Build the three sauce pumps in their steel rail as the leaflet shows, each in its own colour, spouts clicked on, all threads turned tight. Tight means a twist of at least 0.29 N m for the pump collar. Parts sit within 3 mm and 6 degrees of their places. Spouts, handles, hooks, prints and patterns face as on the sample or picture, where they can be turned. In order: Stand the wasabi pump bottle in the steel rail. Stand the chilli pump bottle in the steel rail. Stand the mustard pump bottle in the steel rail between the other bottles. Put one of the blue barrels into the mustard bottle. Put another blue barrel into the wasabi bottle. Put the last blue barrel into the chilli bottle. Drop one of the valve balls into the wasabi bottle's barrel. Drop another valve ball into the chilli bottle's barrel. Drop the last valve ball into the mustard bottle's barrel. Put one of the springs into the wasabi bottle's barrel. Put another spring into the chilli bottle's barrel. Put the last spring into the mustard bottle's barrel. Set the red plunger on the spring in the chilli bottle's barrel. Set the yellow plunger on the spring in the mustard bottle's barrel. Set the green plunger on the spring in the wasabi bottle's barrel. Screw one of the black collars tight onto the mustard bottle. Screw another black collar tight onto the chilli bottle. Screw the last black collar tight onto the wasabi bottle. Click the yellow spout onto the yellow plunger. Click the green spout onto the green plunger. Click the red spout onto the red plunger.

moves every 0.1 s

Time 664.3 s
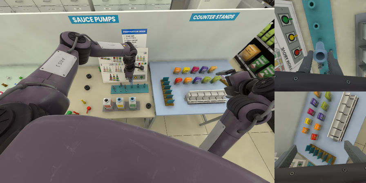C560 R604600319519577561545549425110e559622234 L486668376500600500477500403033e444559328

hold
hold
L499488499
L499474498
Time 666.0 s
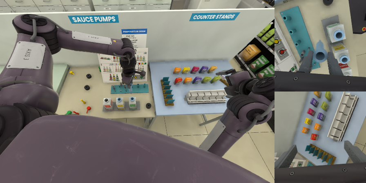C560 R604600320519577561545549425110e559622234 L487646347500600500468500405033e424545325

B498504496
B495511489
B491520481
B488527475
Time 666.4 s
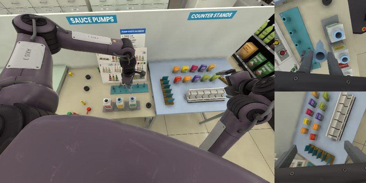C560 R603600319518577561545549425110e557622234 L487646347499600500468500405033e423545325

B485534468
B482541462
B480547456
B479552452
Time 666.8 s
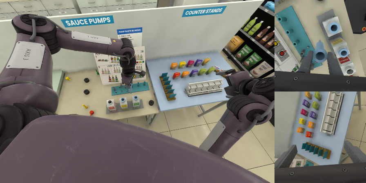C560 R604600319519577562545549425110e558622234 L487646347500600500468500405033e424545325

B478556448
B476559445
B475561442
B475563441
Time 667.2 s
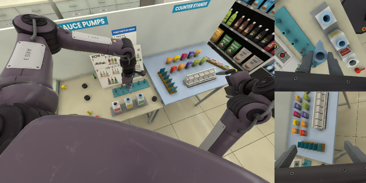C560 R604600320519577561545549425110e555622232 L487646347500600500468500405033e423545326

B475563441
B475562442
B476560444
B477557447
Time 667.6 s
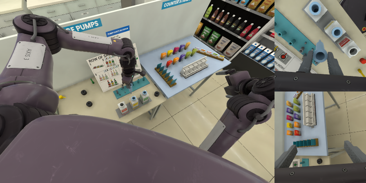C560 R604600320519577562545549425110e556622233 L487646348500600500468500405033e424545327

B478553450
B480548454
B482542460
B484536466
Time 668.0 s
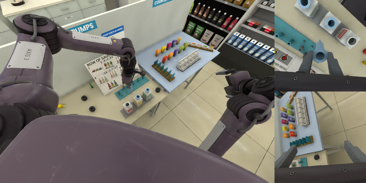C560 R604599320519577562546549425110e558622233 L488646348500600500468500405033e425545326

B487529472
B491522479
B494514487
B497506494
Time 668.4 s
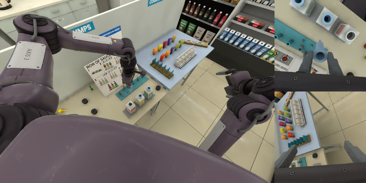C560 R604599320519577561546549425110e560622235 L488646347500600500468500405033e426545326

hold
hold
hold
hold
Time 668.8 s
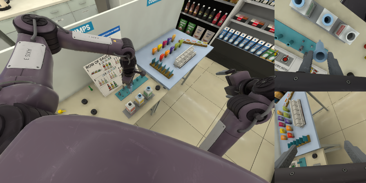C560 R604600320519577561545549425110e558622234 L487646347500600500468500405033e424545325

hold
hold
hold
hold
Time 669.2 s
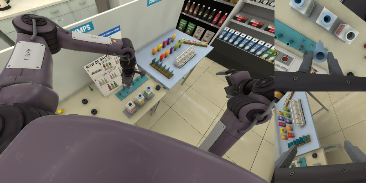C560 R604600320519577561545549425110e559622234 L487646347500600500468500405033e425545325

hold
L500490494
L500480487500501500500
L500476474500502500500
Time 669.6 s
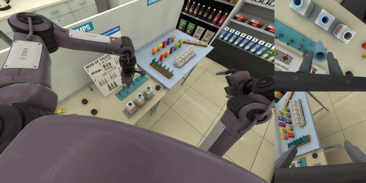C560 R604600319519577561545549425110e559622234 L487642345500600500467500406033e423543324

L500477461e492489496
L500481454500502500500e495483496
L501486455e500486498
L501494465e502496500
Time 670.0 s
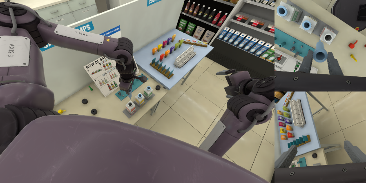C560 R604599320519577562545549425110e559622234 L488634329500600501465501406033e420537323

L501501476499501500500e503500501
L500503488
L500500496
hold
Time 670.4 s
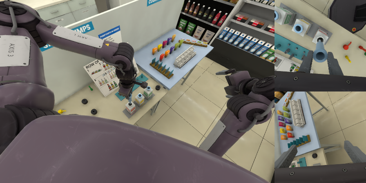C560 R604600320519577561545549425110e559622234 L488634321500600500464500407033e420537323

hold
L499502499
L498506499
L499512499
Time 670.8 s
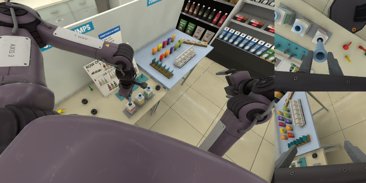C560 R604600320519577561545549425110e559622234 L488636321500600500464500407033e420538323

L500517499
L500522500
L500526499
L500528499501500500500
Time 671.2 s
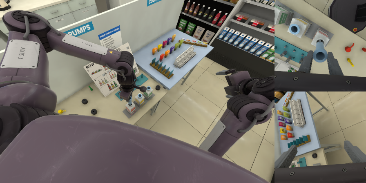C560 R604600320519577561545549425110e559622234 L488646321500600499464499407033e422543324

L500527499
L500527499
L500527499e508512503
L499525499
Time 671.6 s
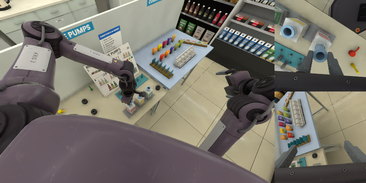C560 R604600320519577561545549425110e559622234 L488658321500600500464500407033e425550326

L499522499
L500517498
L500511499
hold
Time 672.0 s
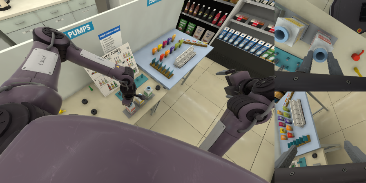C560 R604600320519577561545549425110e559622234 L488666321500600500464500407033e427554326

L500500499
L500500499
hold
L500500499500500500518
hold
L500499499
hold
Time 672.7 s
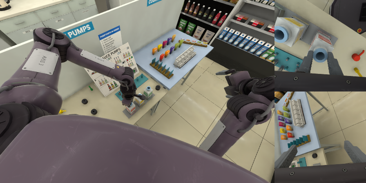C560 R604600320519577561545549425110e559622234 L488667321500600500464500407033e427555326

hold
hold
hold
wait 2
L500488500500499500473
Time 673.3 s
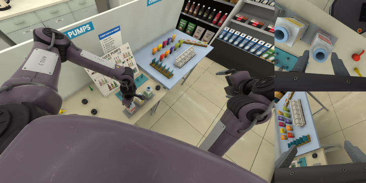C560 R604600320519577561545549425110e559622234 L488666321500600500464500407051e427554326

L500478505500496500500
L499482521500492500500
L499492537500488500500e501495500
L499505546500486500500e507501502
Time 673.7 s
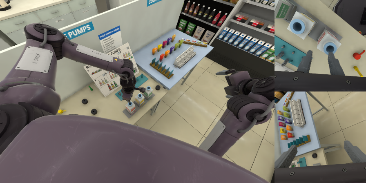C560 R604600320519577562545549425110e559622234 L487660328500600500472500404037e425551326

L500516548500486500500e514507504
L499522547500485500500
L500524545501485500500
L499526542501486500500
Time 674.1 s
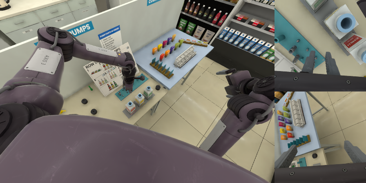C560 R604599320519577561545549425110e559622234 L487668351500600500498500400024e431555327

L499528540501486500500
L499531537501486500500
L500533531500487500500
L500529520500490500500
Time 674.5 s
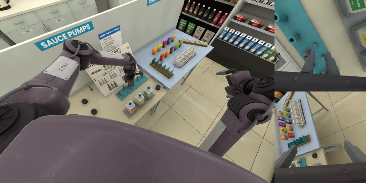C560 R604599319519577561545549425110e559622234 L486683368500600499519499402024e444567327

L500521509501493500500
L499511502
L499502499501499500500
hold
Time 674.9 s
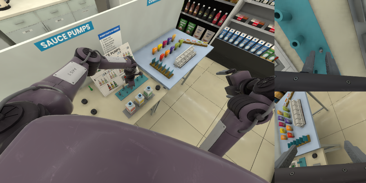C560 R604599319519577561545549425110e559622234 L486689371500600500525500403024e448572325

L499499499
hold
hold
hold
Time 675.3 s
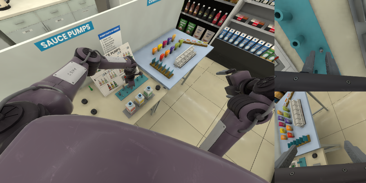C560 R604599319519577561545549425110e559622234 L486689371500600500525500403024e448572325

L499499498
hold
hold
hold
L500506498
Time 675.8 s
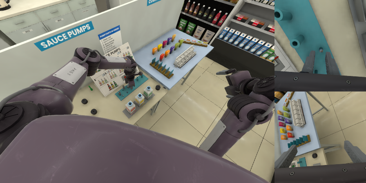C560 R604599319519577561545549425110e559622234 L486689371500600500525500403024e448572325

L500513497
L499514497
L499511499
L500507498
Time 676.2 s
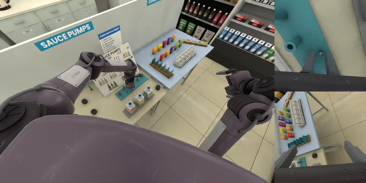C560 R604599319519577561545549425110e559622234 L486695370500600500525500403024e452577324

hold
hold
L499498499500500499485
hold
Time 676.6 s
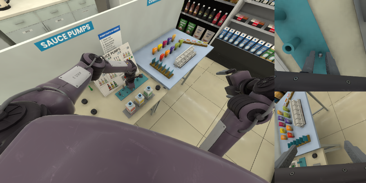C560 R604599319519577561545549425110e559622234 L486695370500600500525500403024e452577324

hold
L500499498
hold
hold
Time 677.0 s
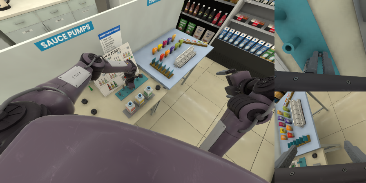C560 R604599319519577561545549425110e559622234 L486695370500600500525500403010e451577324

hold
L499499499500500500497
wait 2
L500490499501501500500e501492503
L500479498501503500500
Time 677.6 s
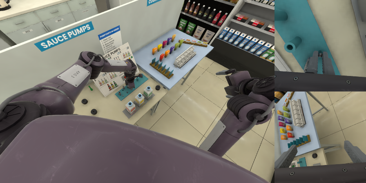C560 R604600319519577561545549425110e559623234 L486693370500600500524500403010e451576324

L503467497500507500500
L508460494499511501500
L517458491500514501500
L524461487500515500500
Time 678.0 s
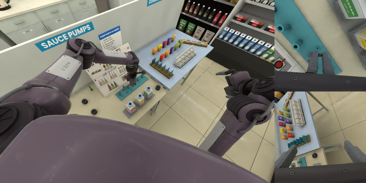C560 R604600319519577561545549425110e559622234 L491678368500600500509500400010e446564327

L529466485500515500500
L534470483500515500500e517482503
L537475482500515500500e524484502
L538478482499514500500
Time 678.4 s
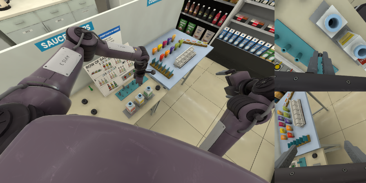C560 R604600319519577561545549425110e559622234 L507664361500600500483500401010e451555329

L538481482499514500500
L534485482500513500500
L526493487500510500500
L517500491500507500500
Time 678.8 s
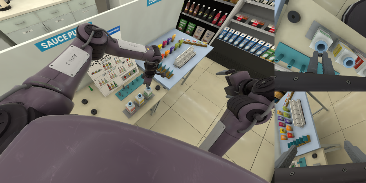C560 R604600320519577561545549425110e558622234 L521659355500600500466500406010e461553328

L507502495
L501501498
hold
hold
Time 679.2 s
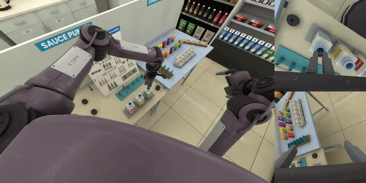C560 R604600319519577561545549425110e558622234 L522660354500600500465500406010e463553328

hold
hold
L499505499
L499511499
L499511499
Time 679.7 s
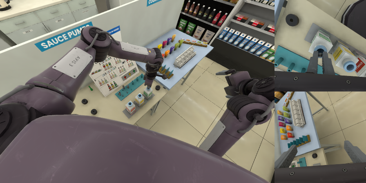C560 R604600319519577561545549425110e558622234 L522662355500600500465500406010e463555328

L499508499
hold
hold
hold
hold
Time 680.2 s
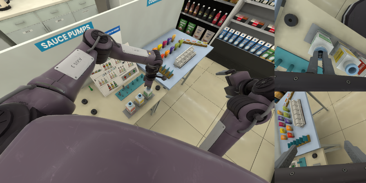C560 R604600319519577561545549425110e558622234 L522665354500600500465500406010e464557327

L499499499500501500514
hold
hold
hold
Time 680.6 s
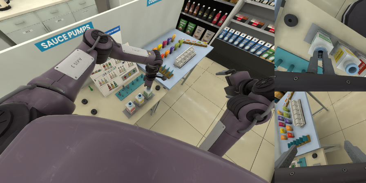C560 R604600319519577561545549425110e558622234 L522665354500600500464500407015e464556327

hold
hold
hold
hold
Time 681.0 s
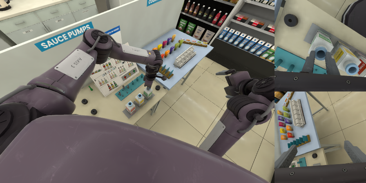C560 R604600319519577561545549425110e558622234 L522665354500600500464500407024e464556327

hold
L493491499500497500500
L485484499500494500500
L469491499500490500500e472492505
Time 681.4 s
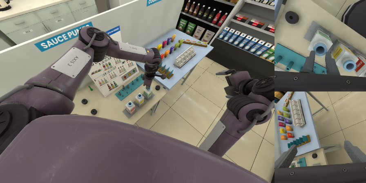C560 R604600319519577561545549425110e558622234 L520662354500600500467500406024e460554328

L454502498500487500500e461497504
L447509499500485499500e456501502
L446513498500484499500
L447516498500484500500
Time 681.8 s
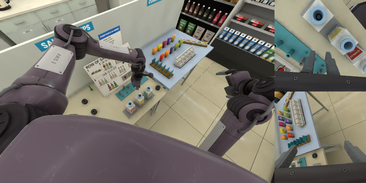C560 R604600319519577562545549425110e559622234 L498665354500600500490500400024e441554329

L450517498500485500500
L452521498500485500500
L455526499500484500500
L462533498500485500500e485517493
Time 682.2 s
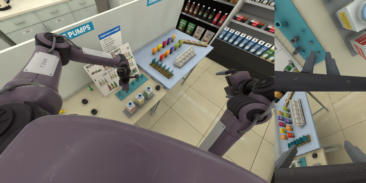C560 R604600320519577561545549425110e559622234 L477674353501600500514500401024e425559325

L471537499500486501500e496518495
L483532499500489501500e503518497
L494523499500492500500e505515498
L499511498e505509500
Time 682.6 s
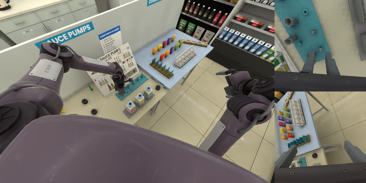C560 R604600320519577561545549425110e559622234 L468688353500600500531500405024e424566323

L500502498
hold
L500499499
hold
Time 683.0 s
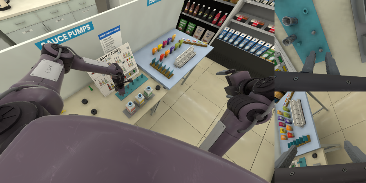C560 R604599320519577561545549425110e559622234 L468689353500600500532500405024e424566323

L501501499500502500500
L500503499500504500500
L500506499500506500500
L500509499501507500500
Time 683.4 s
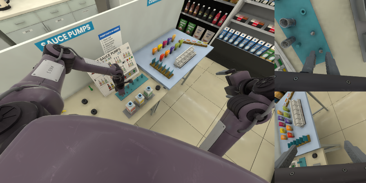C560 R604599320519577561545549425110e559622234 L468691353500600500526500404024e425567323

L500512498
L500512498500501500500
L500506499
L500501499
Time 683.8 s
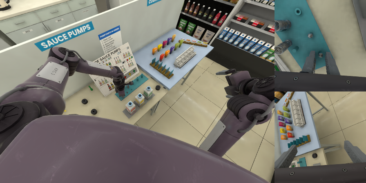C560 R604599320519577561545549425110e559622234 L468696353500600500523500403024e427570323

hold
L500499499500500500485
hold
hold
hold
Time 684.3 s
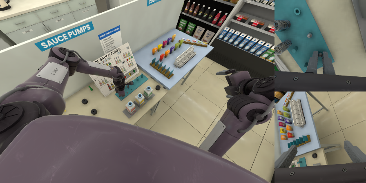C560 R604599320519577561545549425110e559622234 L468696353500600500523500403010e427570323

L500499500
hold
L500500499500500500497
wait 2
L500488499501501500500
L501474498501502500500
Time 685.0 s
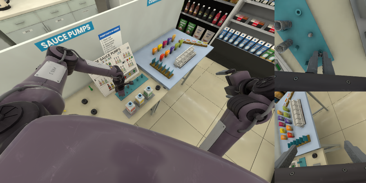C560 R604599320519577561545549425110e559622234 L468694353500600500522500402010e426569323

L504461493500504500500e488475502
L507454486500507500500e486470501
L513454477500508500500
L517459469499508501500
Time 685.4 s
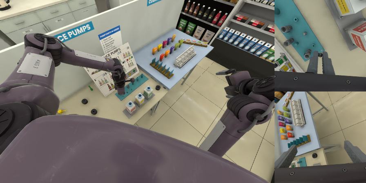C560 R604599320519577561545549425110e559622234 L472673345500600500512500401010e419557323

L521465463499508501500
L524471460500508500500
L524476459500508500500
L523480461500508500500e513493506
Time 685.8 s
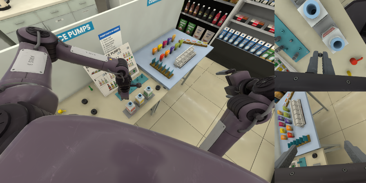C560 R604599320519577561545549425110e559622234 L483661329500600501499501400010e419552323

L518490468500506500500e515497506
L513498478500504500500e513501505
L506501488499502500500
L501501496499501500500
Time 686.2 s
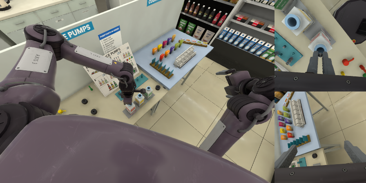C560 R604599320519577561545549425110e559622234 L487660321500600500494500400010e424552325

L500500499
hold
hold
hold
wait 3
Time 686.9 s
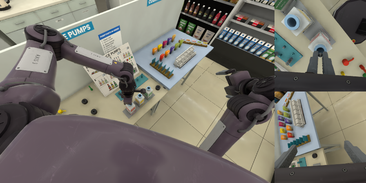C560 R604599320519577561545549425110e559622234 L488660321500600500494500400010e424552325

L500506499
L501511499
L501511499
L500508500
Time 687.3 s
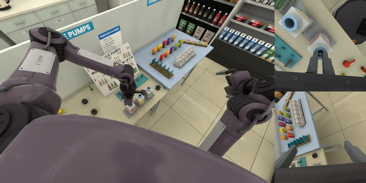C560 R604599320519577561545549425110e559622234 L488663321500600500494500400010e426554325

hold
hold
hold
L500499499500500500514
hold
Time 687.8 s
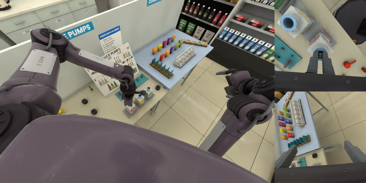C560 R604599320519577561545549425110e559622234 L488664321500600500494500400010e426555325

hold
hold
hold
hold
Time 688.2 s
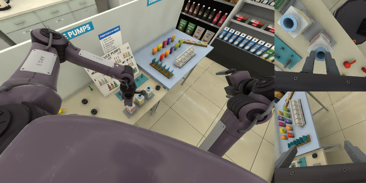C560 R604599320519577561545549425110e559622234 L488664321500600500494500400024e426555325

hold
hold
L499491503501498500500
L497485509501495500500
L493489523500492500500
